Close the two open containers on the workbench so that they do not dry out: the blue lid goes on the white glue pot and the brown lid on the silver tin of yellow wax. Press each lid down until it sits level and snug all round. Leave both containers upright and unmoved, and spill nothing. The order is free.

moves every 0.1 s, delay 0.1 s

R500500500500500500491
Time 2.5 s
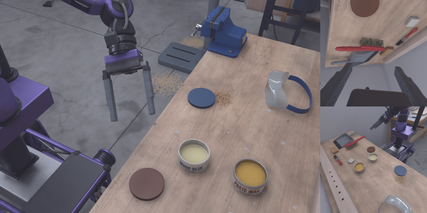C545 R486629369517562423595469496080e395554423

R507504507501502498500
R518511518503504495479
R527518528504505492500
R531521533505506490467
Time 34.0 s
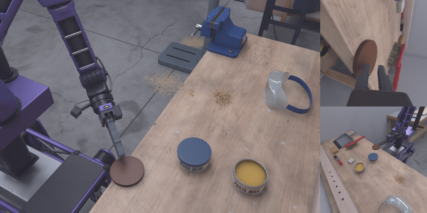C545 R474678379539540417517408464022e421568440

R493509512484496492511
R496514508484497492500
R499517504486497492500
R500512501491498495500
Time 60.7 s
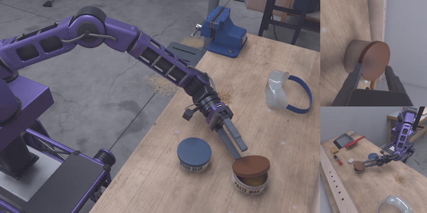C545 R555671373542522412510402480043e454611435

R498496504501500500487
R498491505505500502500
R499488502509500504485
R503492493512501506500
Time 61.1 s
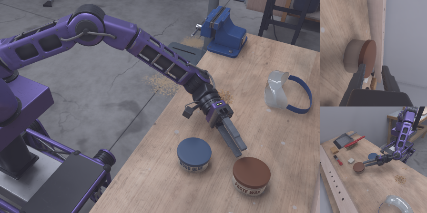C545 R555669374542525413511403477030e453608435

R507500485514501507491
R509502482514500507500
R509501483514500507494
R509502483514500507500
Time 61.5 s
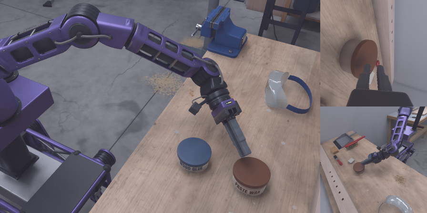C545 R557667369538545419519411459012e452605425

R509504483514500506495
R506510486512500505500
R504517491508500503500
R503516496504500502500
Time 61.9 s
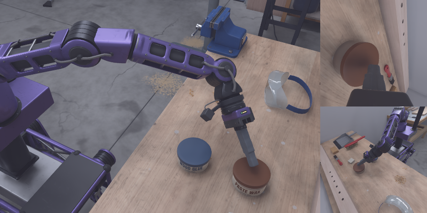C545 R561669362532564430526423442000e454612414

R502512499
R500508500
hold
hold
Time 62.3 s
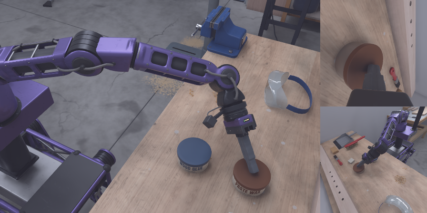C545 R561673360531566432527425440000e455616412

hold
hold
hold
hold
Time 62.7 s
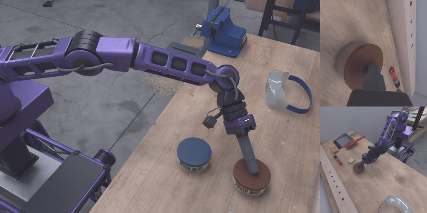C545 R561673360531566432527425440000e455616412

hold
hold
hold
hold
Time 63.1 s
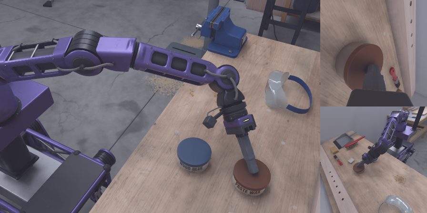C545 R561673360531566432527425440000e455616412

R500508500
R500510500
R500512500
R500513500
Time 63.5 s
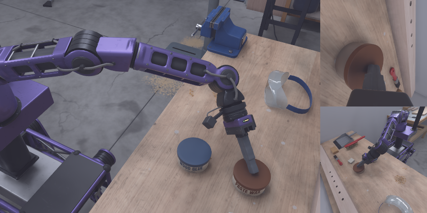C545 R561673360532566432527425440000e455616412

R500513500
hold
hold
R500512500
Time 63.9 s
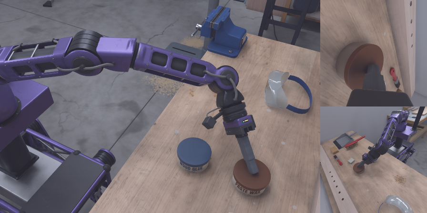C545 R561673361532566431527425440000e455616412

R500508500
R500504500
R500503500
hold
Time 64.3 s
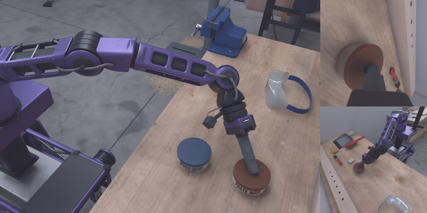C545 R561673360531566432527425440000e455616412

hold
hold
hold
hold
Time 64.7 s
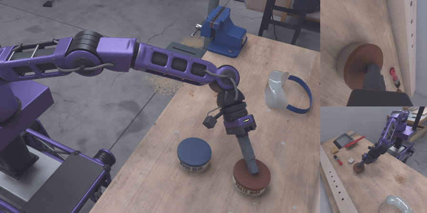C545 R561673360531566432528425440000e455616412

hold
hold
hold
hold
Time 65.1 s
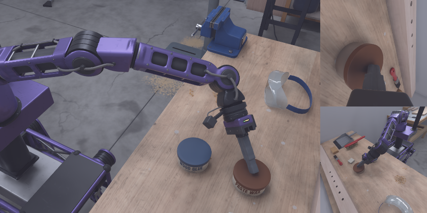C545 R561673360531566432528425440000e455616412

hold
hold
hold
hold
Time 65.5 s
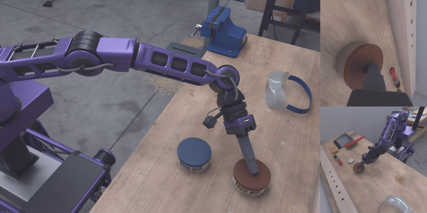C545 R561673360531566432528425440000e455616412

hold
hold
hold
hold
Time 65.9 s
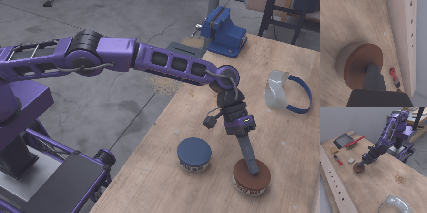C545 R561673360531566432528425440000e455616412

hold
hold
hold
hold
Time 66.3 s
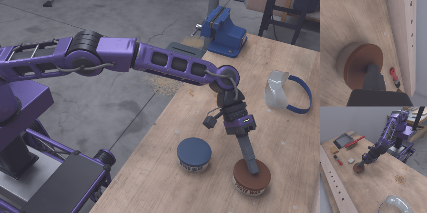C545 R561673360531566432528425440000e455616412

hold
hold
hold
hold
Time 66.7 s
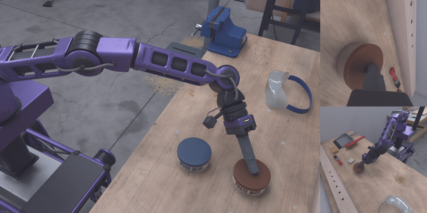C545 R561673360531566432528425440000e455616412

hold
hold
hold
hold
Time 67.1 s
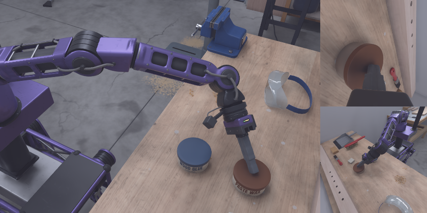C545 R561673360531566432528425440000e455616412

hold
hold
hold
hold
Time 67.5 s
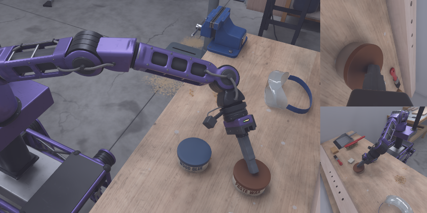C545 R561673360531566432528425440000e455616412

hold
hold
hold
hold
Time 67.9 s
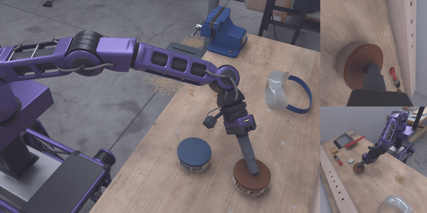C545 R561673360531566432528425440000e455616412

hold
hold
hold
hold
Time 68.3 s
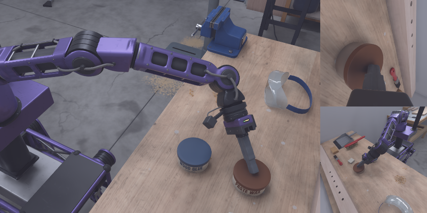C545 R561673360531566432528425440000e455616412

hold
hold
hold
hold
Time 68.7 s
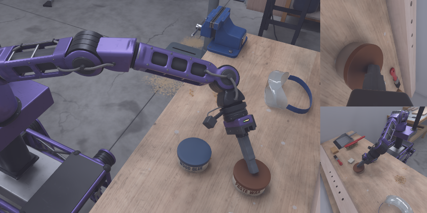C545 R561673360531566432528425440000e455616412

hold
hold
hold
hold
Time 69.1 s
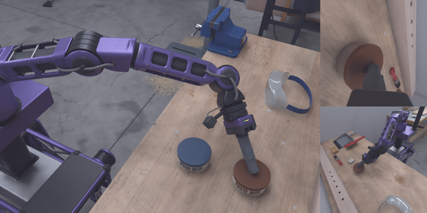C545 R561673360531566432528425440000e455616412

hold
hold
hold
hold
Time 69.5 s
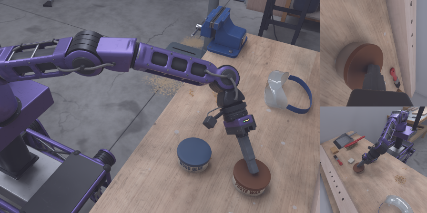C545 R561673360531566432528425440000e455616412

hold
hold
R500498500
R499491501500500500510
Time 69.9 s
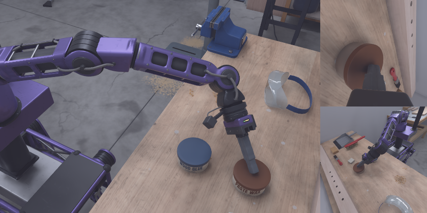C545 R561673360531566432528425440000e455616412

R498477504500500500509
R496467508501500500530
R493466514
R490468519502500501540
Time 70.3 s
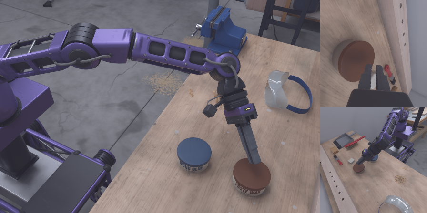C545 R560663363531567433528426439015e454611413

R490470522502500502529
R490471522502500501534
R490473522502500501500
R491475518502501501500
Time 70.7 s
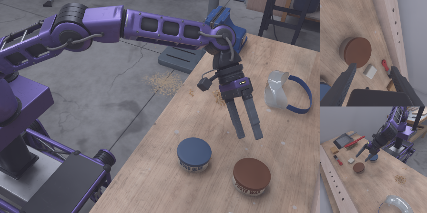C545 R556649373531569435529428437070e449600416

R495485511
hold
hold
hold
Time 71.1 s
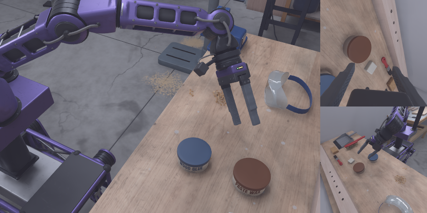C545 R554644376530570436529429436070e447595418

hold
hold
hold
hold
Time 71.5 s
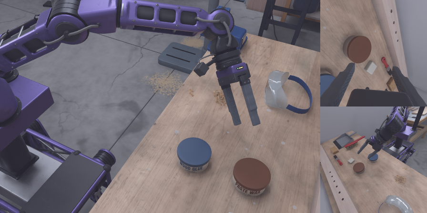C545 R554644376529570435529429436070e447596418

hold
hold
hold
hold
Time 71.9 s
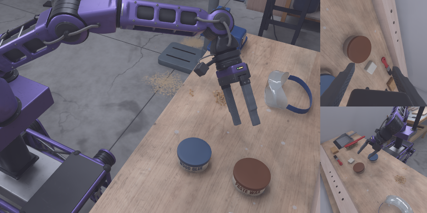C545 R554644376529570435529429436070e447596418

hold
hold
hold
hold
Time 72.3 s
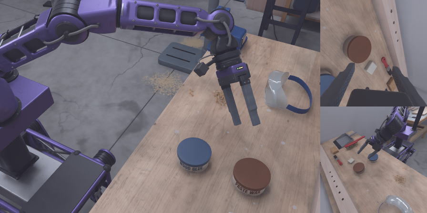C545 R554644376529570435529429436070e447596418

hold
hold
hold
hold
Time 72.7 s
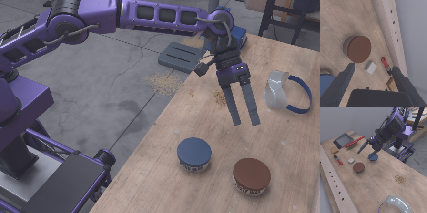C545 R554644376529570435529429436070e447596418

hold
hold
hold
hold
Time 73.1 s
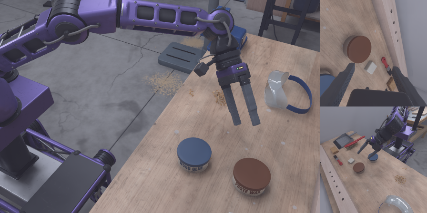C545 R554644376529570435529429436070e447596418

done
